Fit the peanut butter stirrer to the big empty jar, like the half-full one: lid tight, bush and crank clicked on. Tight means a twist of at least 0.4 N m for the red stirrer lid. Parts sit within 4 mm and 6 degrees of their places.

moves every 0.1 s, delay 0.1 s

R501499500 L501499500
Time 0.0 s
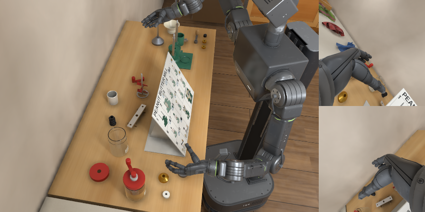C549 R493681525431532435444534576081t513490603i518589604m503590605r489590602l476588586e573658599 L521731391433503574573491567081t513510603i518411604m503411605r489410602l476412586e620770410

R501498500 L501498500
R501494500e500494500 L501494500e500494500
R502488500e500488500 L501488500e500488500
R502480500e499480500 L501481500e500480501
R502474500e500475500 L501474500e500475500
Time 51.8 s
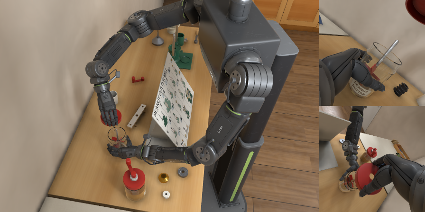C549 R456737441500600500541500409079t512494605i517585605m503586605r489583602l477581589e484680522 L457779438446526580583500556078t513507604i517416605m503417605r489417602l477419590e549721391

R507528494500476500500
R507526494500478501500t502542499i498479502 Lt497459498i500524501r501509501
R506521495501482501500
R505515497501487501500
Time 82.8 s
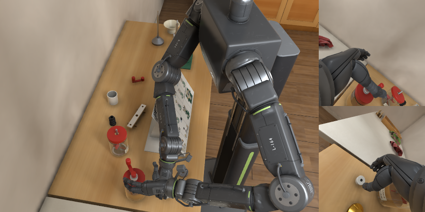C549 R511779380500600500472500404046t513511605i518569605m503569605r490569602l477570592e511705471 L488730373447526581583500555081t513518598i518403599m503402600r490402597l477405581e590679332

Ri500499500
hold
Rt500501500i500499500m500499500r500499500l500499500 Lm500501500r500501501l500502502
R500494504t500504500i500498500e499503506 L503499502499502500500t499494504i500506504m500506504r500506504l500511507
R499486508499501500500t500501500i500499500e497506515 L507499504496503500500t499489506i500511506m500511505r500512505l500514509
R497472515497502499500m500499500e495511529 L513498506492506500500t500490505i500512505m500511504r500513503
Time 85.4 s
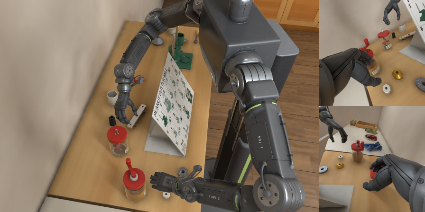C549 R473750451540587471446497416042t513512604i518567605m503567605r490568602l477569592e502690543 L510761380496593535593516468050t513492604i518429605m503429605r490429602l477427592e578672327

R493539567487513496500 L504531504480515500500
R496535567490510499500 L504531505480514500500
R499530569494505502500 L505530504481514501500
R504523569499498507500e524498516 L505526504484511501500
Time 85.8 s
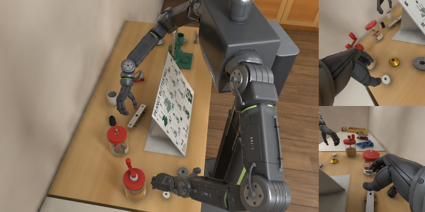C549 R471762472539580455435489425042t513512604i518567605m503567605r490568602l477569592e516694552 L511771381500599514587507451050t513492604i518429605m503429605r490429602l477427592e571676328

R507517570504491510500 L504519503488509500500
R509512571508487513500 L503512502492505500500
R510511571510485514500
R511510571511484515500 L501502501498501500500
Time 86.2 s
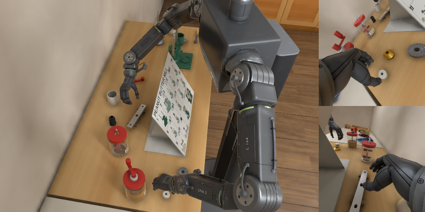C549 R472768495533586461443485419042t513512604i518567605m503567605r490568602l477569592e523693557 L512778381500600501581500442050t513492604i518429605m503429605r490429602l477427592e568681330

R511509571511484515500
R511509571512484515500
R511509571512484515500e508484514
R511510571512484515500e507485512
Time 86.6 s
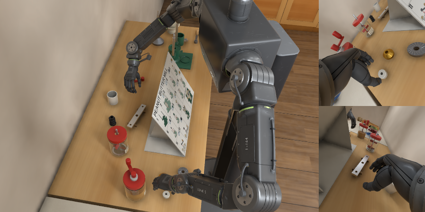C549 R475772518523595477460487409042t513512604i518567605m503567605r490568602l477569592e527688563 L512778381500600500581500442050t513492604i518429605m503429605r490429602l477427592e567681330

R511510571511484515500e506488510
R511510570511484514500
R511509567511485514500
R510508556509487511500
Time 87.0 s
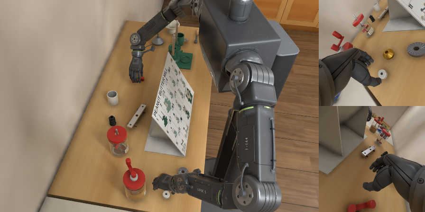C549 R478775542510599491479493402042t513512604i518567605m503567605r490568602l477569592e530684567 L512778381500600500581500442050t513492604i518429605m503429605r490429602l477427592e567681330

R508506543507490509500
R505504527505494506500
hold
hold
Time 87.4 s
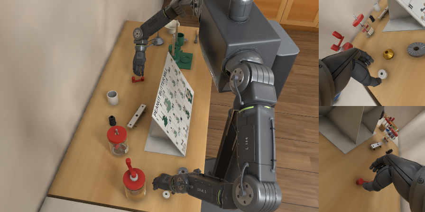C549 R480777556500600499490499401042t513512604i518567605m503567605r490568602l477569592e531683567 L512778381500600500581500442050t513492604i518429605m503429605r490429602l477427592e567681330

hold
R501499500
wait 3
R501499499 L501500498
hold
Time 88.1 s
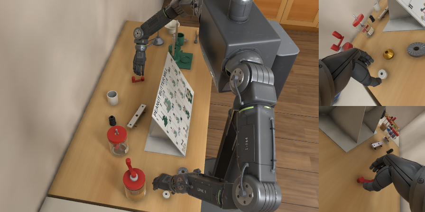C549 R480777556500600500490500401042t513512604i518567605m503567605r490568602l477569592e531683568 L512778381500600500581500442050t513492604i518429605m503429605r490429602l477427592e567681330

hold
hold
hold
L501505500t500497500i500503500m500503500r500503500l500503500
L501510500t500492500m500502500
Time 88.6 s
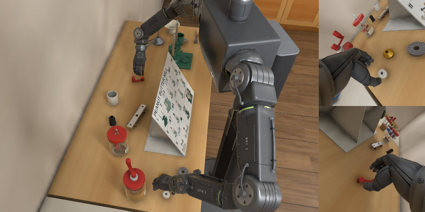C549 R480777556500600500490500401042t513512604i518567605m503567605r490568602l477569592e531683568 L512778381500600500581500442050t513492604i518429605m503429605r490429602l477427592e567681330

R501500499 L501518500t500498500i500502500l500501500
L501524499500500501500t500494500i500503500m500502500l500501500
L500526499t500502500i500501500m500501500
L501524499
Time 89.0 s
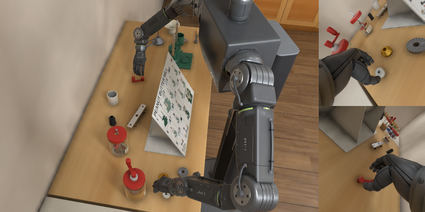C549 R480777556500600500490500401042t513512604i518567605m503567605r490568602l477569592e531683568 L512784381500600500581500442041t513486604i518433605m503432605r490431602l477430592e567684332

L501518500
L501512500
hold
hold
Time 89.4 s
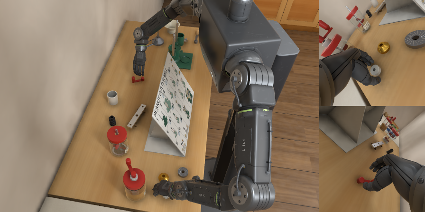C549 R480777556500600500490500401042t513512604i518567605m503567605r490568602l477569592e531683568 L512790381500600500581500442043t513488604i518433605m503432605r490431602l477431592e567689335

hold
Lt500498500i500503500m500503500r500503500l500501500
Lt500492500i500508500m500508500r500508500l500507500
Lt500488500i500512500m500512500r500512500l500510500
Lt500489500i500512500m500512500r500512500l500510500
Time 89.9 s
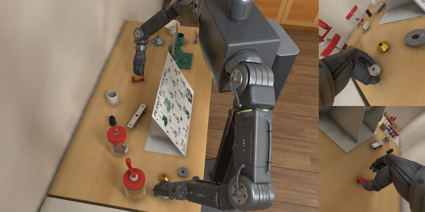C549 R480777556500600500490500401042t513512604i518567605m503567605r490568602l477569592e531683568 L512790381500600500581500442034t513484604i518438605m503438605r490437602l477435592e567690335

Lt500491500i500506500m500505500r500505500l500509500
Lt501498499i500503499m500500499r500506500
Lt501487496i499508497m500502498l500504500
Lt502477492i499513495m500506497
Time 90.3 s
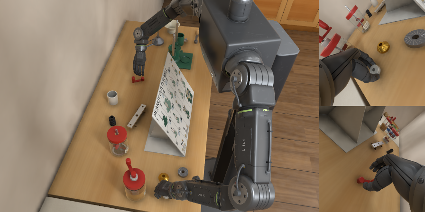C549 R480777556500600500490500401042t513512604i518567605m503567605r490568602l477569592e531683568 L512790381500600500581500442025t512480605i518443606m503443606r490446602l477445592e567690335

Lt503474491i499515495m500507498
Li500516495m501508498l500501500
hold
hold
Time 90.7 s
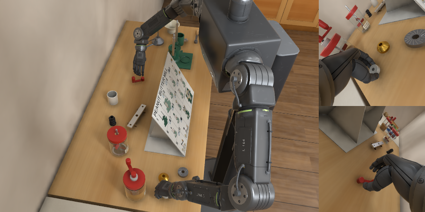C549 R480777556500600500490500401042t513512604i518567605m503567605r490568602l477569592e531683568 L512790381500600500581500442022t512478604i518443605m503443605r490449602l477447592e567690335

Li498516495
hold
hold
L501494500
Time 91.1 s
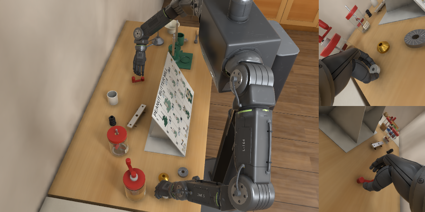C549 R480777556500600500490500401042t513512604i518567605m503567605r490568602l477569592e531683568 L512790381500600500581500442022t512478604i518443605m504443605r490449602l477448592e567690335

L501486500500499500500
L500472500
L500459501500498500500
L499446502500497500500
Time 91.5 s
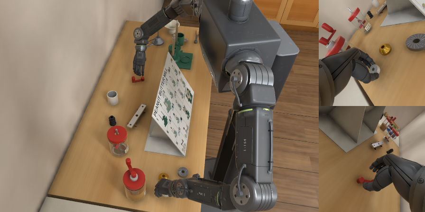C549 R480777556500600500490500401042t513512604i518567605m503567605r490568602l477569592e531683568 L512785381500600500582500442022t513478604i518443605m504443605r490449602l477448592e567688334

L498437503500497500500
L498431504500497500500
L497428504501497500500
R501499500 L493432508501497500500
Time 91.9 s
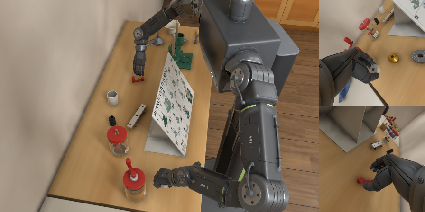C549 R480777556500600500490500401042t513512604i518567605m503567605r490568602l477569592e531683568 L511765382500600499584500445022t513478604i518443605m504443605r490449602l477448592e569676328

L488439513501497500500
L479455524e486495499
L469470535500497500500e472515505
L460485544
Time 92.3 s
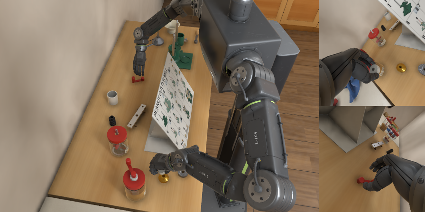C549 R480777556499600500490500401042t513512604i518567605m503567605r490568602l477569592e531683568 L506747387500600500585500448022t513478604i518443605m504443605r490449602l477448592e570667325

L454492550500497500500
L451497552500497500500
L451498554500497500500
L451498554500497501500
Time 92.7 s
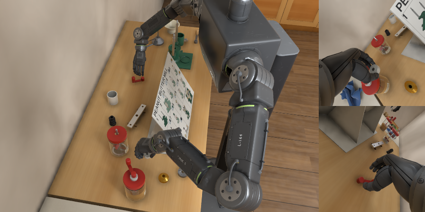C549 R480777556500600500490500401042t513512604i518567605m503567605r490568602l477569592e531683568 L491744402500600500587500451022t513478604i518443605m504443605r490449602l477448592e555678330

L451498554500497501500e444531544
L450499554500497501500e445525547
L451499554500497501500e447520550
L452499552500497501500
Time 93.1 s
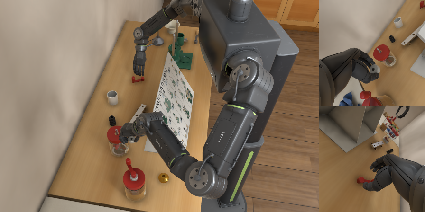C549 R480777556500600500490500401042t513512604i518567605m503567605r490568602l477569592e531683568 L475744420501600500588499453022t513478604i518443605m504443605r490449602l477448592e537689343

L455499549501497501500
L464499539501497501500
L473499529
L485499516
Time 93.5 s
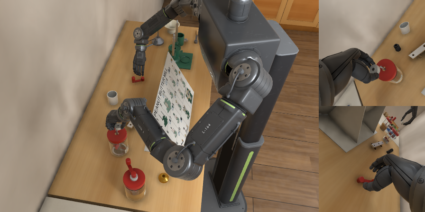C549 R480778556500600500490500401042t513512604i518567605m503567605r490568602l477569592e532683568 L461744435501600500590499456022t513478604i518443605m504443605r490449602l477448592e523694359

hold
hold
hold
Lt503477492m500509497
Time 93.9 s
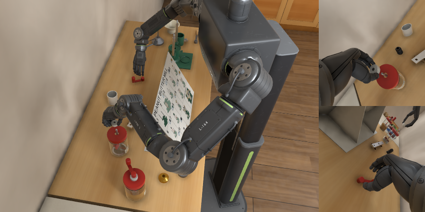C549 R480777556500600500490500401042t513512604i518567605m503567605r490568602l477569592e532683568 L458744438500600500590500457022t513478604i518443605m504443605r490449602l477448592e520694364

hold
L502502499
L502505499500500501500
L503510498500500502500
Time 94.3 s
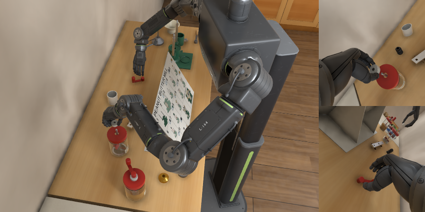C549 R480778556500600500490500401042t513512604i518567605m503567605r490568602l477569592e532683568 L458744438500600500590500457022t513478604i518443605m503444605r490449602l477448592e520694364

L503515498
L503517498500500502500
L502516499
L502513499
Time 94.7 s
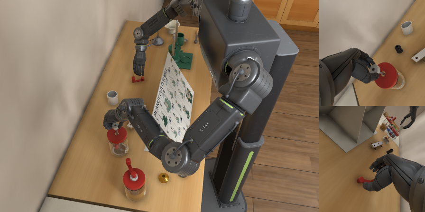C549 R480777556500600500490500401042t513512604i518567605m503567605r490568602l477569592e532683568 L458749438498600500590502457022t513478604i518443605m503444605r490449602l477448592e521696364

L502510499
L502506499
L501503499
hold
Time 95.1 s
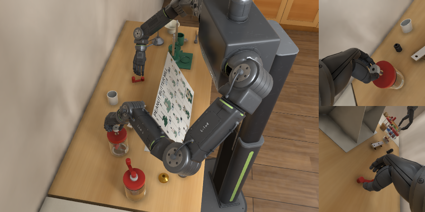C549 R480778556500600500490500401042t513512604i518567605m503567605r490568602l477569592e532683568 L458752438498600500590502457022t513478604i518443605m503444605r490449602l477448592e523698365

hold
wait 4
L501498499t501477491m501509496
hold
hold
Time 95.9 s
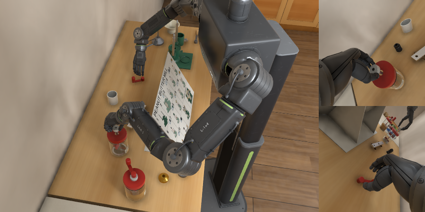C549 R480777556500600500490500401042t513512604i518567605m503567605r490568602l477569592e532683568 L458753438498600500590502457022t513478604i518443605m503444605r490449602l477448592e523698365

hold
hold
L501506498
L501513498
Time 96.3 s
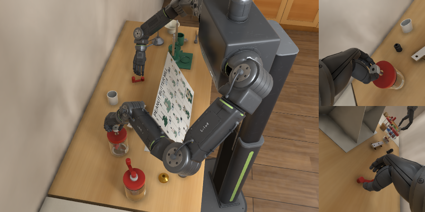C549 R480777556500600500490500401042t513512604i518567605m503567605r490568602l477569592e532683568 L458752438498600500590502457022t512478604i518443605m503444605r490449602l477448592e523698365

L501518499
L501518499e501504505
L501514500e500502504
L501509499t502482495i500512497m500507498
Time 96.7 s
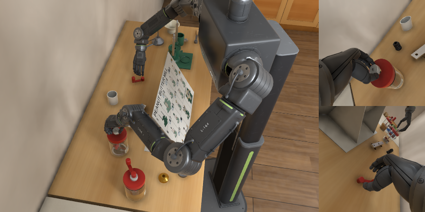C549 R480777556500600500490500401042t513512604i518567605m503567605r490568602l477569592e532683568 L458757437498600500590502457022t512478604i518443605m503444605r490449602l477448592e523699367

Lt501494499i500504499m500502499
Lt500501500i500499500m500499500r500499500l500499500
Lt500501500i499498500m500498500r500498500l500498500
Lt500501500i499498500m500498500r500497500l500497500
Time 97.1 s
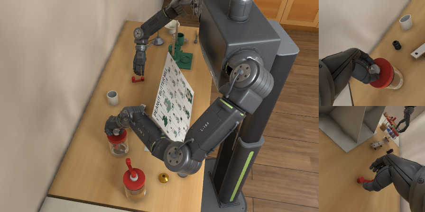C549 R480777556499600500490500401042t513512604i518567605m503567605r490568602l477569592e531683568 L458759438497600500590502457023t512479604i518443605m503443605r490449602l477448592e523699367

Lt500502500i500498500m500498500r500497500l500497500
Lt500505500i500495500m500495500r500493500l500493500
Lt500505500i500496500r500490500l500491500
L502499500t500503500i500498499l500492500
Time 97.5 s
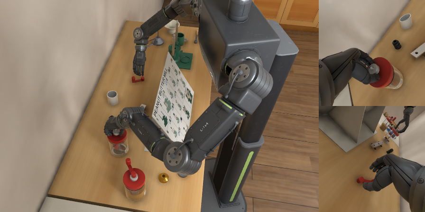C549 R480778556500600500490500401042t513512604i518567605m503567605r490568602l477569592e532683568 L458760437498600500590502457030t512482604i518439606m503440605r490444602l477443592e523699367

Li500500499
hold
L501495499500500499500
L501490499500500498500t501499501i500500501
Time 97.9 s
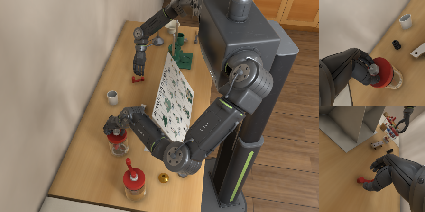C549 R480777556500600500490500401042t513512604i518567605m503567605r490568602l477569592e532683568 L458759438498600500590502457036t512485604i518437605m503437605r490436602l477435592e523699367

L500488499
L500490500
hold
hold
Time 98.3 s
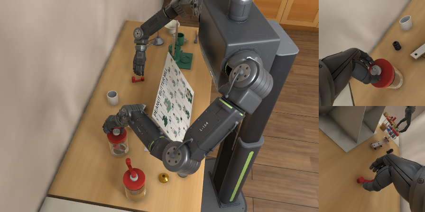C549 R480777556500600500490500401042t513512604i518567605m503567605r490568602l477569592e532683568 L458756438500600500590500457035t513484605i518437606m503437605r490436602l477435592e522698367

hold
Lt500497500i500504500m500502501r500503500
Lt500491500i500509500m500508501r500508500l500506499
Lt500494500i500507500m500507500r500507500l500507499
Lt500491498i500505499m500503499r500507500l500508500
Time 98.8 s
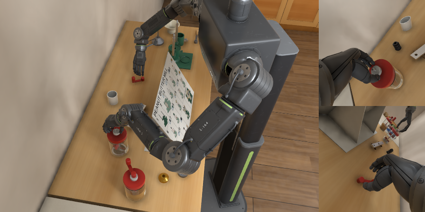C549 R480777556500600500490500401042t513512604i518567605m503567605r490568602l477569592e532683568 L458756438500600500590500457028t513481605i518441606m503439606r490440602l477437592e522698367

Lt501485496i500508498m500504498r500506500l500507500
Lt500492498i500504499m500501499
L501500499
L501503499t500498499i500502499m500501500l499500500
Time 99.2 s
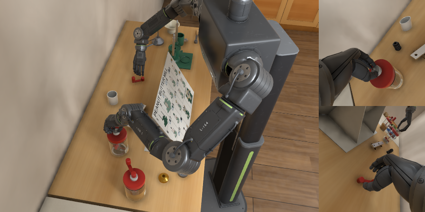C549 R480777556500600500490500401042t513512604i518567605m503567605r490568602l477569592e532683568 L458756438500600500590500457012t513470603i518448605m503445604r490448602l477446592e522698367

L501506499t500497499m500502500r500502500l500501500
L501507499t500496499i500502500l500502500
Lt501495499i500502500
Lt501494499i500502500m501502500
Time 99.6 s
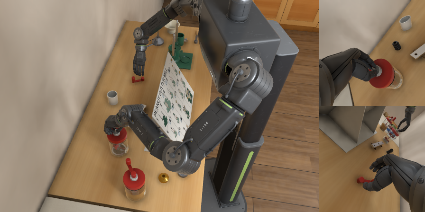C549 R480777556500600500490500401042t513512604i518567605m503567605r490568602l477569592e532683568 L458757438499600500590501457008t513469602i518450604m503446604r490450602l477448592e522698367

L501500499t501493498i500503499r500501500l500501500
Lt501491497i500504499m500503500l500501500
Lt501490497i500505499m500503500r500502500l500502500
Lt501490496i499505498m500503499
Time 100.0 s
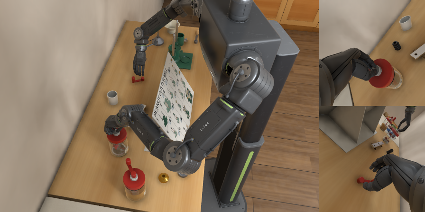C549 R480777556499600500490500401042t513512604i518567605m503567605r490568602l477569592e531683568 L458757438499600500590501457005t513467602i518451604m504448604r490451602l477449592e522699367

L501500499t501489496i499506498
Lt500495498i500504499m500501500r500501500l500501500
L501502499t500505502i500499501m500498502
L500507499t500506502i500498501
